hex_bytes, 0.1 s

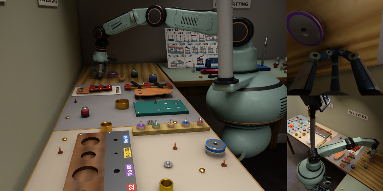R -263 359 1373, -13 99 7, -72 -5 -69, 0, tips 0 -9 146, 7 4 147, -7 4 147. Base. Camera 379, 0 33 94, 100 0 0

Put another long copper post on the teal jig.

8088157B8800800800FFF800800800800800800800800800800800800
